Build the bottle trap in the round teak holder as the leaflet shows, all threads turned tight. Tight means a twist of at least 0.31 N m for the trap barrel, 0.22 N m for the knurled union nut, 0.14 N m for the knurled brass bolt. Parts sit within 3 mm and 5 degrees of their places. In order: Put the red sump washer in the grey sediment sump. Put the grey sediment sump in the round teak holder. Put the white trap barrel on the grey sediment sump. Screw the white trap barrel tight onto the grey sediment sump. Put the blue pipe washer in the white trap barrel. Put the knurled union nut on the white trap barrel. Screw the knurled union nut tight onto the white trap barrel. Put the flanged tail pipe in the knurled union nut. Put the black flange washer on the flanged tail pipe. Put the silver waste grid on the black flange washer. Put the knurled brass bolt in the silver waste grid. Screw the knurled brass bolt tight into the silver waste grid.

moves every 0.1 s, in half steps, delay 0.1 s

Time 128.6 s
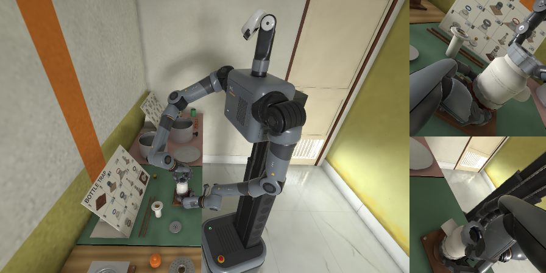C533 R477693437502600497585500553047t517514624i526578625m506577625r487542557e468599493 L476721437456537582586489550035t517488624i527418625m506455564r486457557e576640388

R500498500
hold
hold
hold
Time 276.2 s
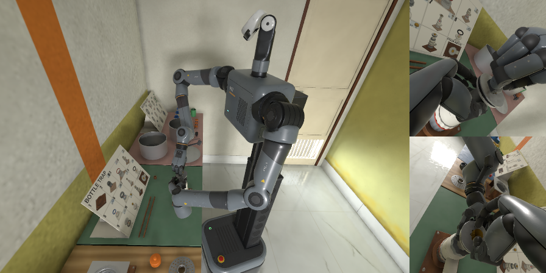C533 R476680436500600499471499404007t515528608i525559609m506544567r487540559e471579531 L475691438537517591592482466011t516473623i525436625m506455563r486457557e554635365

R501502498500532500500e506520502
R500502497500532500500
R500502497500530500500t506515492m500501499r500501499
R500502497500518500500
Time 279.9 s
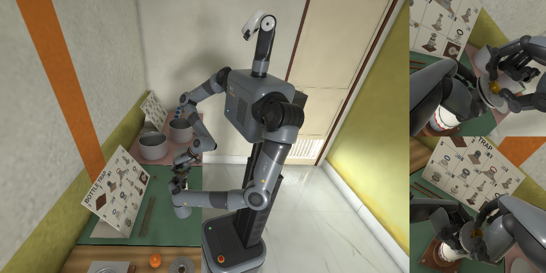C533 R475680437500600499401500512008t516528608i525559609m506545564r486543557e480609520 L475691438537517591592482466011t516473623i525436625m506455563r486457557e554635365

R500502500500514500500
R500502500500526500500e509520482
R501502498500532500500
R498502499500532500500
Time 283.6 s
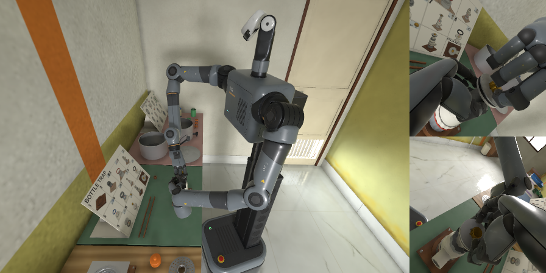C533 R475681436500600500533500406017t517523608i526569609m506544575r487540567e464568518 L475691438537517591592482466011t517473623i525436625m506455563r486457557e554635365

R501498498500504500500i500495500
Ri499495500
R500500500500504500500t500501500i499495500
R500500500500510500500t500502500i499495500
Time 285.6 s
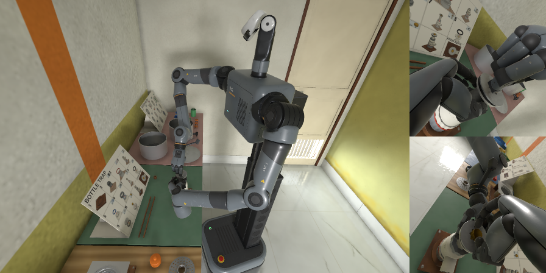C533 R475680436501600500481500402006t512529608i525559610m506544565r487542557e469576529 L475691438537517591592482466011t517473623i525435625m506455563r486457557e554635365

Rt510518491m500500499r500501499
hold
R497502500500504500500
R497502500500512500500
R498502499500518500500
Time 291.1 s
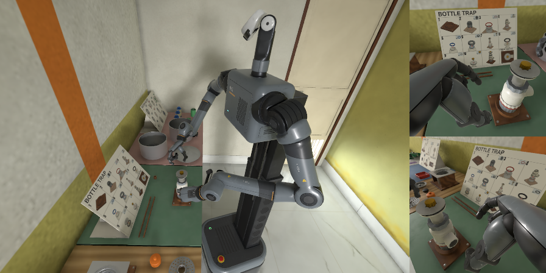C533 R467688468526582448411500455039t517508616i527584617m506543575r487540566e523600560 L485687410492582557599500514036t517490623i527418625m506456575r487460567e599630365

hold
hold
hold
hold
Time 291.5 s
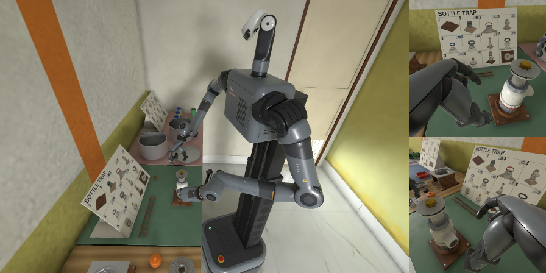C533 R467688468526582448411500455039t517508616i527584617m506543575r487540566e523600560 L486687410492582557599500513036t517490623i527418625m506456575r487460567e599630365

hold
hold
hold
hold
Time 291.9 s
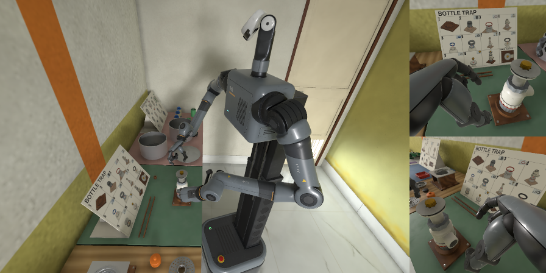C533 R467688468526582448411500455039t517508616i527584617m506543575r487540566e523600560 L485687410492582557599500513036t517490623i527418625m506456575r487460567e599630365

hold
hold
hold
hold
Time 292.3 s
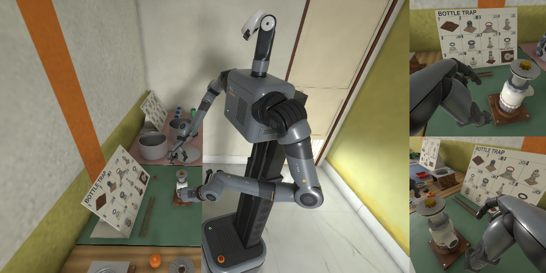C533 R467688468526582448411500455039t517508616i527584617m506543575r487540566e523600560 L485687410492582557599500513036t517490623i527418625m506456575r487460567e599630365

done
